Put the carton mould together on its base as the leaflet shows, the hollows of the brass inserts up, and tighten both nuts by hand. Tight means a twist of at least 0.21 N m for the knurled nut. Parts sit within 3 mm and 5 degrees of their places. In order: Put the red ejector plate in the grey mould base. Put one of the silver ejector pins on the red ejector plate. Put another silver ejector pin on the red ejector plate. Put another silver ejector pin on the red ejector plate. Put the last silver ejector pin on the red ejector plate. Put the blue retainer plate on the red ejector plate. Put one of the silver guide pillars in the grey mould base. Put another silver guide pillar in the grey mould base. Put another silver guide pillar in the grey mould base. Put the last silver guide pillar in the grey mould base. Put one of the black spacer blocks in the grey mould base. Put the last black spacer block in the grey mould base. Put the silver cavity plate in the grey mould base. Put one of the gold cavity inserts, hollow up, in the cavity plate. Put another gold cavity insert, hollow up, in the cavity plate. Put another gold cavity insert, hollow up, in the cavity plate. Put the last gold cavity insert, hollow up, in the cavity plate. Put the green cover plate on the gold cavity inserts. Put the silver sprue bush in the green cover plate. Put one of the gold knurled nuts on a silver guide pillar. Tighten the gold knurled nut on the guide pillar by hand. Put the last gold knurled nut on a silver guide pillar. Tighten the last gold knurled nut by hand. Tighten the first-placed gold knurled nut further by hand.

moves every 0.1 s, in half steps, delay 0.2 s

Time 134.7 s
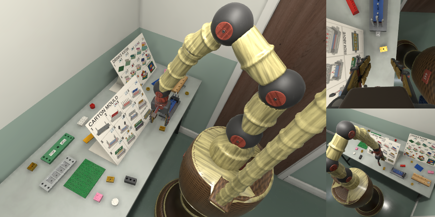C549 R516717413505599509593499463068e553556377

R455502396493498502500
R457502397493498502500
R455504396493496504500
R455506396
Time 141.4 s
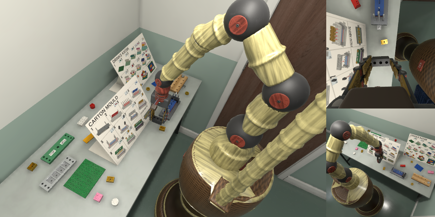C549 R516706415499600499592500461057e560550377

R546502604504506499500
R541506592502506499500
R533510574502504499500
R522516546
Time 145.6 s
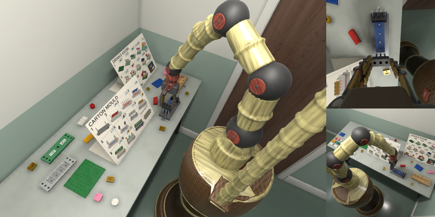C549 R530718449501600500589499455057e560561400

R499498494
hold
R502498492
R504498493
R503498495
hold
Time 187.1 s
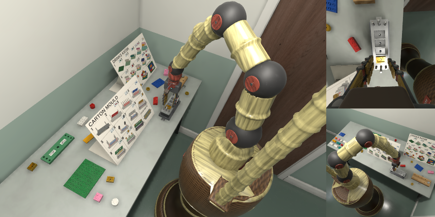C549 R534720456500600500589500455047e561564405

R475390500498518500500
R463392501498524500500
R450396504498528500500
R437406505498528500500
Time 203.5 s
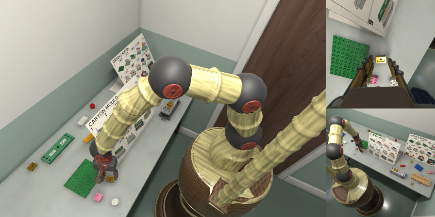C549 R459736340501600501600499491047e514577344

hold
hold
hold
R503496503
hold
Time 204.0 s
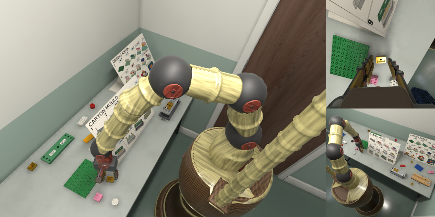C549 R459736340501600500600499491047e514577344

hold
hold
R502508500
R504518501500498502500
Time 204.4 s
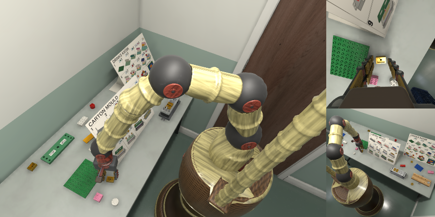C549 R459736341501600500600499491047e514577344

R504520501
R504512501
hold
hold
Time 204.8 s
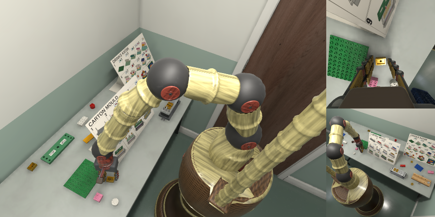C549 R459739341500600500600500492047e512579344

R502496500
R502498500500500500460
R502498500500500500460
R502496500500500500460
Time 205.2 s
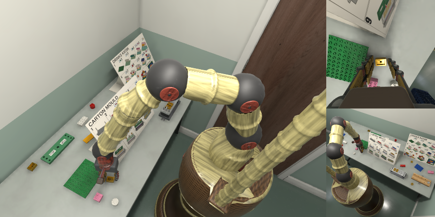C549 R459740341500600500600500492047e512580344

hold
R504496501500500500460
R504496501500500500464
hold
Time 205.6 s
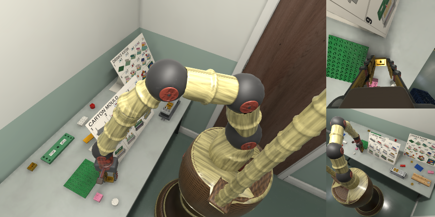C549 R459740341500600500600500492036e512580344

hold
hold
hold
hold
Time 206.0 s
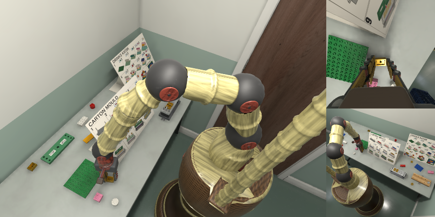C549 R459740341500600500600500492035e512580344

hold
hold
R504496499
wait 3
R502474500
R503448503
R507420512
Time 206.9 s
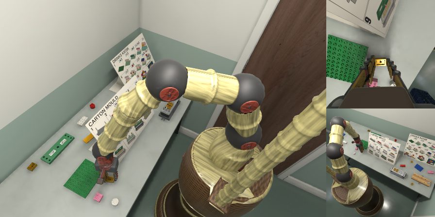C549 R459740341500600500600500492035e512580344

R519406525500502500500
R532412547500504500500
R545430567500506498500
R551448578500508498500
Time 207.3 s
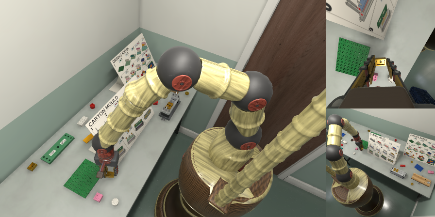C549 R461726343499600500600501491035e520569346

R554458583500508498500
R559468589500508498500
R560474589502508499500
R562480589502508499500
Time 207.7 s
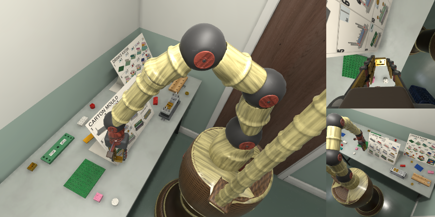C549 R471714359499600499599501486035e532559354

R562482591502508499500
R561486593502508499500
R560490591502508499500
R562494591500508498500
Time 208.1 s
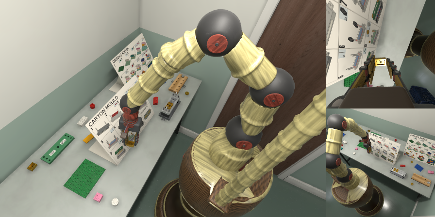C549 R483710378499600499598501480035e541554363

R560494593502508499500
R562494591502508499500
R562496591502508499500
R562498591502508499500
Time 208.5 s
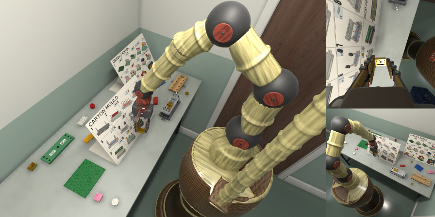C549 R495709398499600499597500475035e548553371

R560498593502508499500
R560500593502508499500
R561500593502508499500
R562500591502508499500
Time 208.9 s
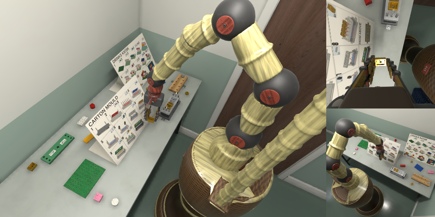C549 R508708417499600499595500469035e554553380

R562500591502508499500
R562502591500508498500
R560504593500508498500
R560506593502508499500
